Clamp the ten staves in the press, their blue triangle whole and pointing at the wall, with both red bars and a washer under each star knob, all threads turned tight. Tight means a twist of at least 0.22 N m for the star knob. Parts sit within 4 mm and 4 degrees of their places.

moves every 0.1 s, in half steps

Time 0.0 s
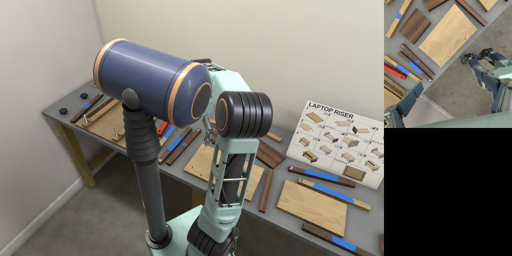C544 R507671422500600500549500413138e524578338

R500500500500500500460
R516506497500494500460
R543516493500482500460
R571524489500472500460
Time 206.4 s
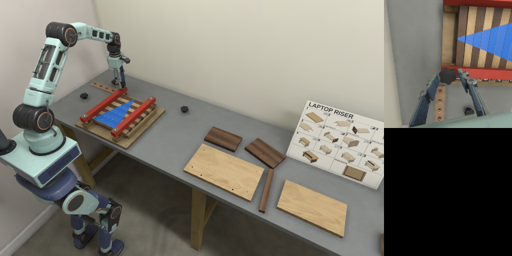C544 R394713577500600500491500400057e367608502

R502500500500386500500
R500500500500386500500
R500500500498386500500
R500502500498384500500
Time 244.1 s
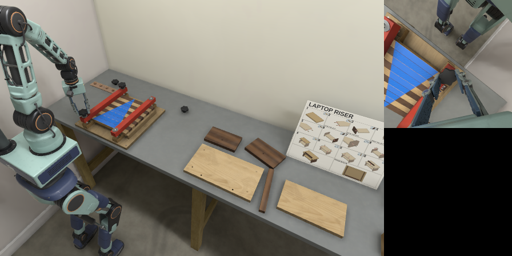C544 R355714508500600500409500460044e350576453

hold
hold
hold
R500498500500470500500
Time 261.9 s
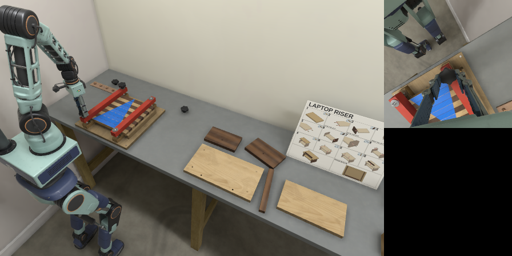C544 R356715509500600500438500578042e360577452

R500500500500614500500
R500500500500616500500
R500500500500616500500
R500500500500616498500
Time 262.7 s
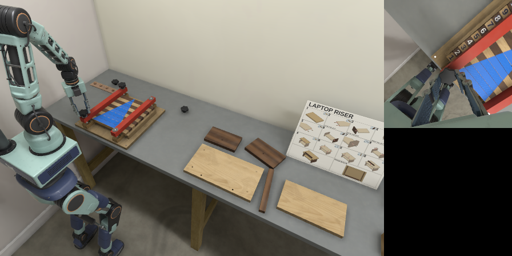C544 R355715508500600500588500548042e354576453

R502500502500616498500
R502500502500616498500
R502500502500618498500
R502500502500616498500
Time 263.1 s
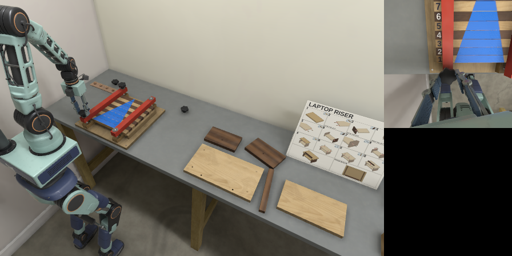C544 R355715508499600500593500464042e352576453

R502500502500616498500
R502500502500616498500
R504500502500616498500
R504500502500618498500
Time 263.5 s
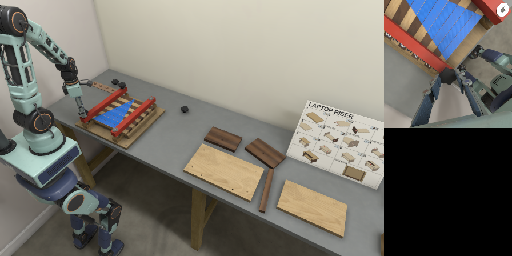C544 R355715508499600500532501405042e351576453

R504500500500616498500
R504500500500614498500
R504500500498616498500
R504500500498614500500
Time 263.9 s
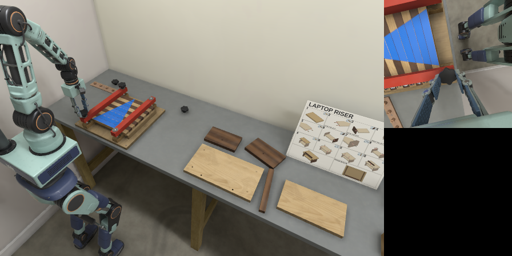C544 R355715509500600501448500415042e350576454

R504500500498616500500
R504500500498604500500
R504500498498564500500
hold
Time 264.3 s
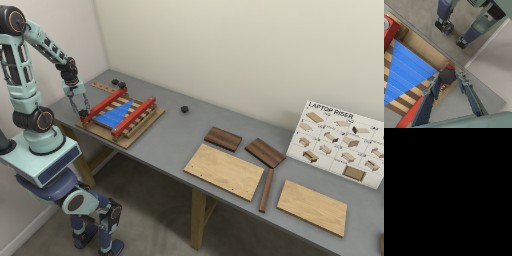C544 R355715509500600501409500459042e349576454

R502500498
R502500498498500500500
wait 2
R502500498498498500515
hold
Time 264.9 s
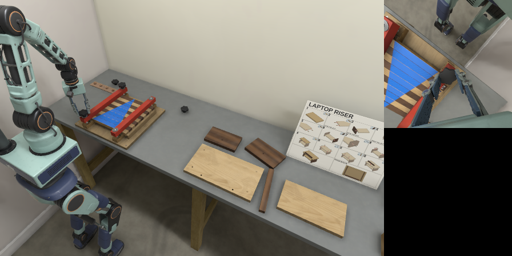C544 R355715509500600501408500460042e349576454

hold
hold
R500500500500488500500
R500500500500448500500
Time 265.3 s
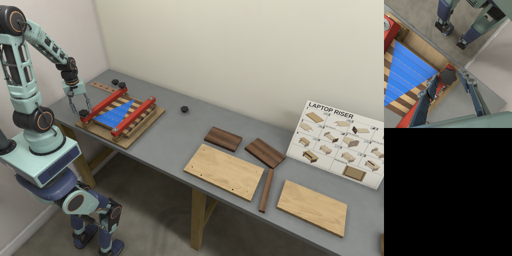C544 R355715509500600500409500458057e349576454

R500500500500406500500
R500500500500388500500
R500500500500384500500
R500500498500384500500
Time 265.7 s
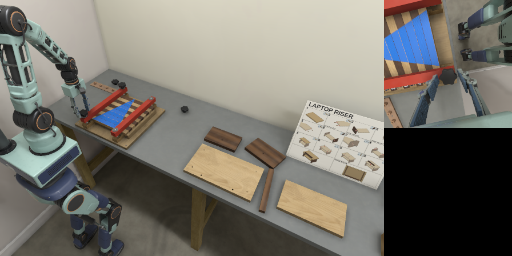C544 R355715509500600500457500410057e350576454

R500500498500386500500
R500500500500386500500
R500500500500384500500e514502499
R502500500498384500500
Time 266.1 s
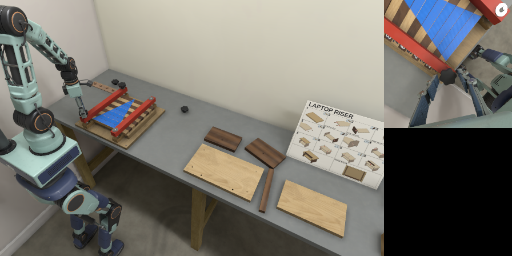C544 R355715508500600501550500414057e351576453

R502500500498384500500
R500500500500384500500
R500500500500384502500
R500500500500386502500
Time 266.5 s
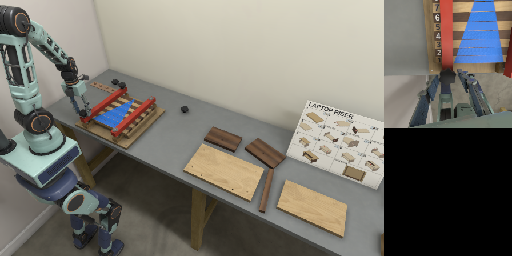C544 R356715508500600500599500483057e353576453

R500500500500384500500
R500500500500384500500
R500500500500386500500
R502500500500386500500
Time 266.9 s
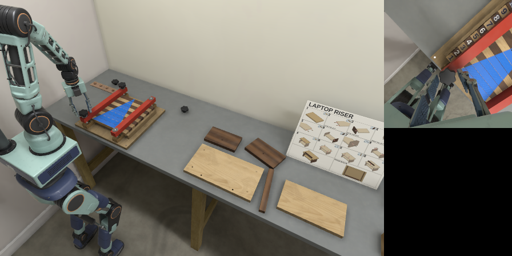C544 R356715508500600500576500565057e355577453

R500500500500384500500
R500500502500386500500
R500500502500386500500
R500500500500386500500
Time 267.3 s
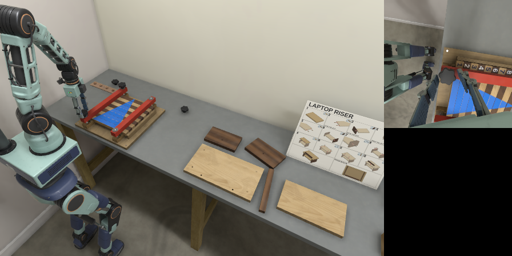C544 R356715509500600500509500600057e357577453

R500500500500386500500
R498500500500384500500
R500500500500394500500e522504496
R500500500500438500500
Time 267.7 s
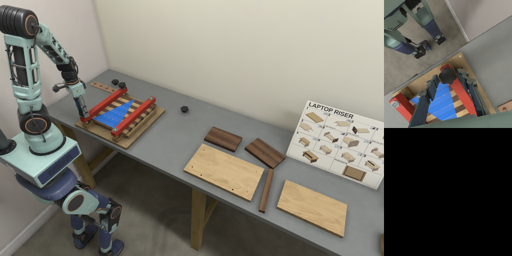C544 R356715509500600500425500566057e360577452

hold
R498500500500498500500
hold
R500500500500500500478
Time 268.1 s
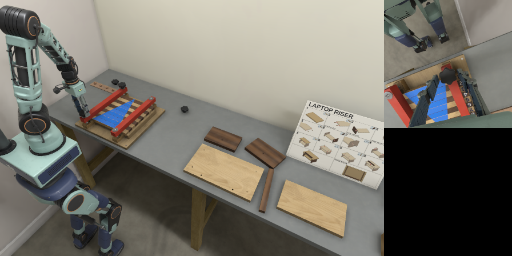C544 R355715509500600500419500559057e361578452

hold
hold
hold
hold
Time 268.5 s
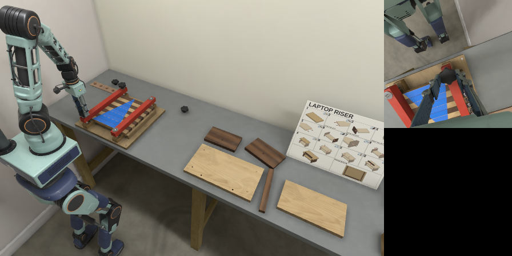C544 R355715509500600500419500559042e361578452

hold
R500500500500512500490
R500500500500554500500
R502500500500594500500
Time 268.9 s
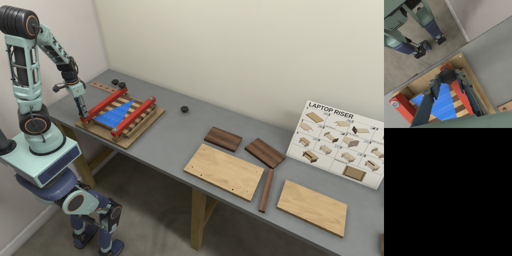C544 R356715509500600500438500579042e360577452

R502500500500610500500
R500500500500614500500
R500500500500616500500
R500500500500616500500
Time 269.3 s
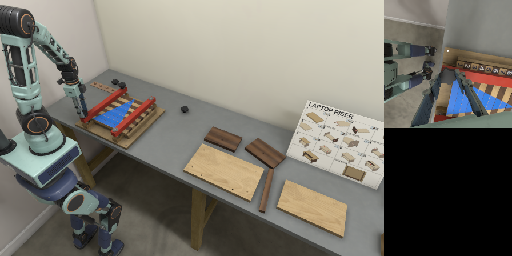C544 R356715508500600500520500598042e357577453

R500500500500616498500
R500500502500614498500
R502500502500616500500
R502500502500616500500
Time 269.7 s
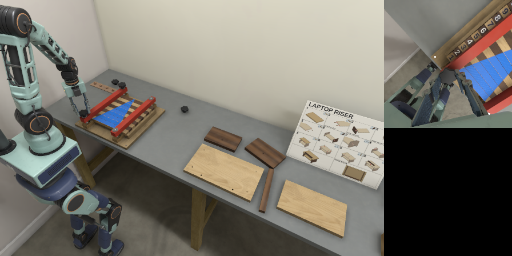C544 R356715508500600500582500557042e354577453

R502500502500614500500
R502500502500614500500
R502500502500616498500
R502500502500614498500
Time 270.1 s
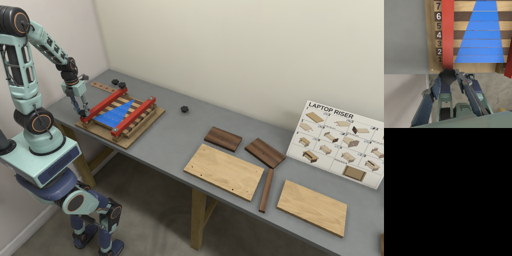C544 R355715508500600500594500465042e352577453

R502500502500614498500
R502500502500616498500
R504500502500616498500
R504500502500608498500
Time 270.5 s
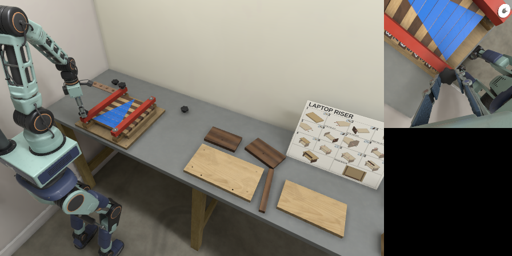C544 R355715508499600500534500406042e351576454

R504500500500588498500
R504500500500566498500
R504500500500558498500
R504500500500556498500
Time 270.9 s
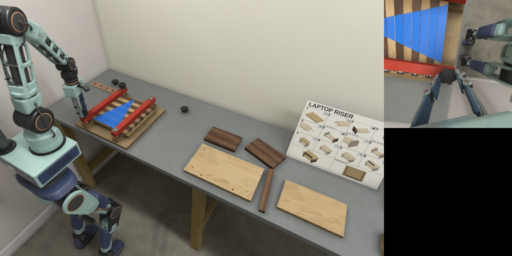C544 R355715508500600500484500401042e350576454

R504500500500556498500
R504500500500552500500
R504500500500532500500
hold
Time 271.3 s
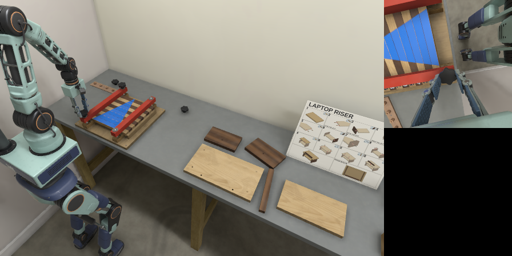C544 R355715508500600500458500409042e350576454

hold
R500500500500500500500
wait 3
R500500500500500500515
hold
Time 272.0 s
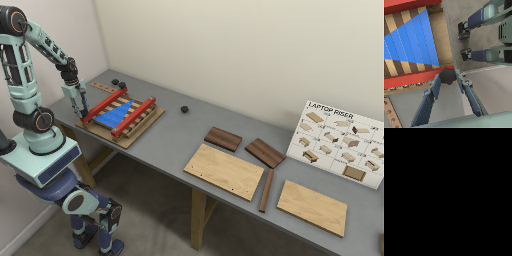C544 R355715508500600500457500410042e350576454

hold
hold
hold
hold
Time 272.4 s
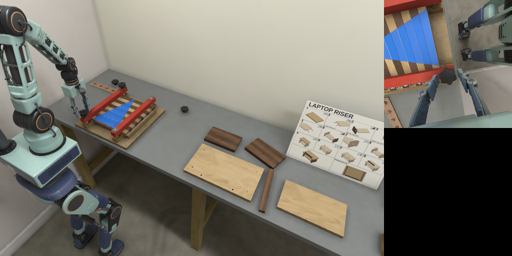C544 R355715509500600500457500410057e350576454

R504472504
R505446516498494498500
R509440545498476498500
R510456577498456500500
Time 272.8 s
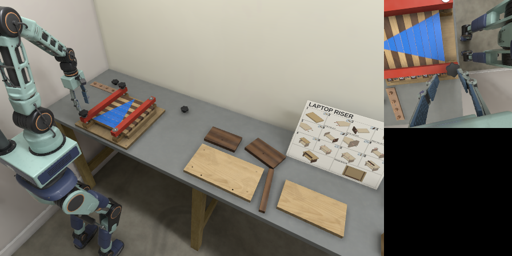C544 R356705515501600500469500405057e348576450

R515486597498446500500
R517514601500442500500
R515528603500440500500
R515532603500440500500
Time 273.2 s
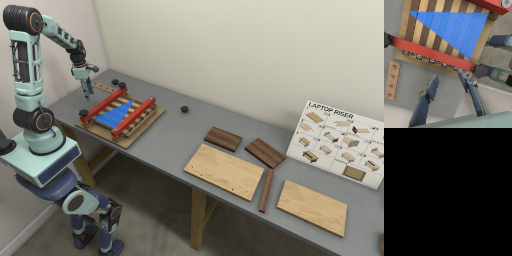C544 R360707538501600499513499401057e355581468

R515534603502440500500
R515534603502440500500
R517532603502440500500
R515532601502442502500
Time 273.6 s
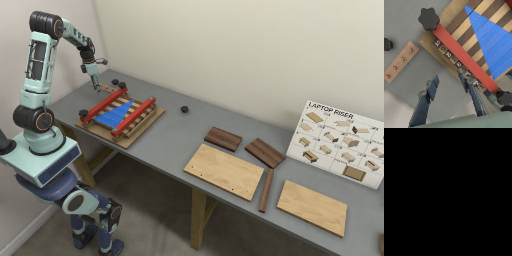C544 R362713557501600499550499413057e363593486

R515532603502442500500
R515534603502442500500
R515532601502442500500
R515532599502442500500
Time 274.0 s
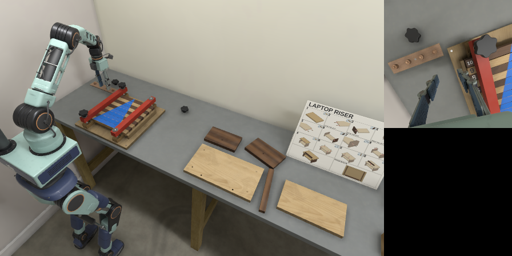C544 R366721582500600499585499448057e369610503

R512528585502452500500
R507522565502464500500
R506510532502480500500
R501502510
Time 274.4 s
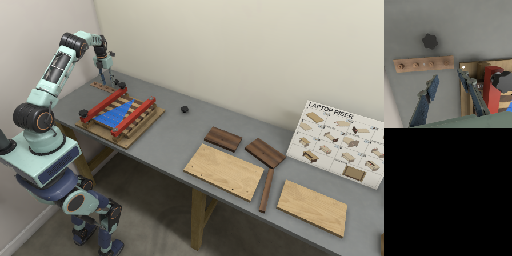C544 R368725594500600499595500469057e370624512

hold
hold
B501500500
B509503500
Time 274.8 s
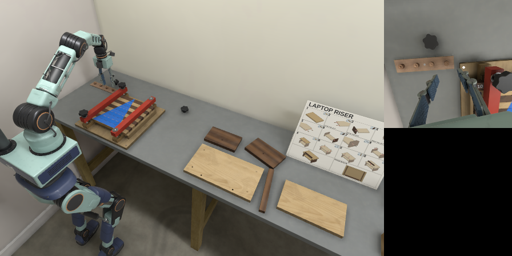C544 R368725594500600499595500468057e370624512

B523509500
B537515500
B545517500
R500502502500500500500 B546517500
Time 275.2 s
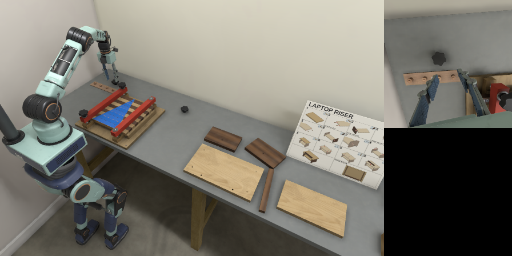C544 R370725608500600499595500468057e372624526

R500500500 B540515499
B527511499
B511504500
hold
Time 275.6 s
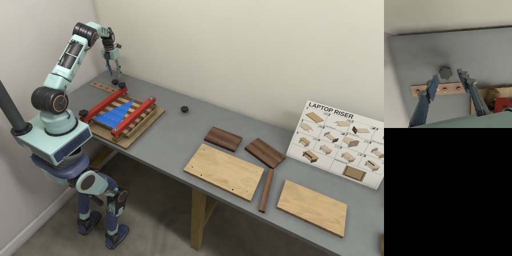C544 R372725622500600499595500468057e374624540

hold
hold
hold
hold
R492508501500498500500
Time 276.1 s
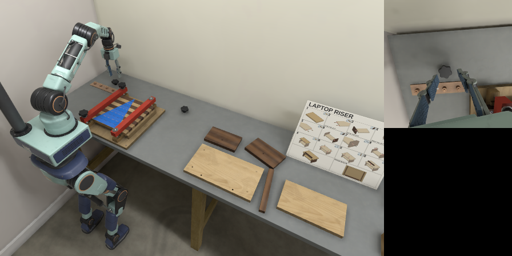C544 R372725621500600500595500468057e374624539

R486514501500496500500
R488514501
hold
R500502500
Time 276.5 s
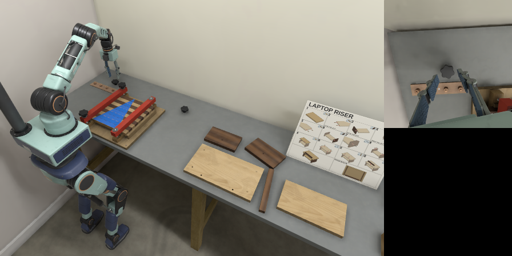C544 R370727621500600500595500470057e373625540

R502502500
hold
hold
hold
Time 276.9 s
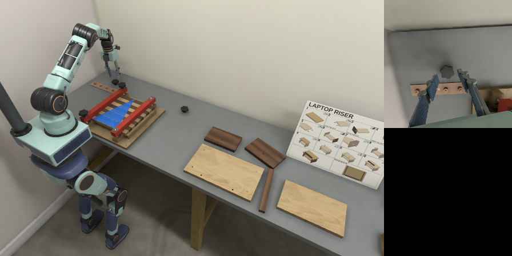C544 R370727621500600500595500470057e373625540

R498516500
R496534502500498500500
R496538502
R498530502
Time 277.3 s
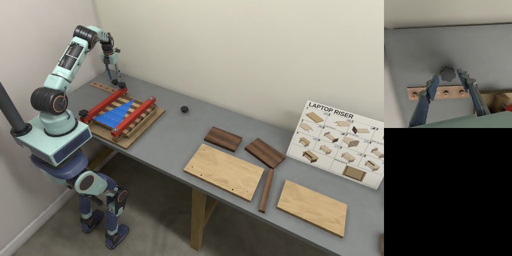C544 R369733621500600499596500471057e373628541

R500528500
R500526500
R500516500
hold
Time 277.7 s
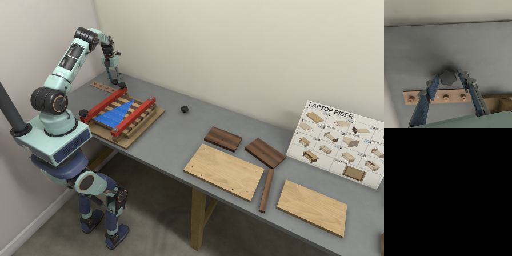C544 R370738622500600500596500471057e373630543

R500500500
R500500500502500500475
hold
hold
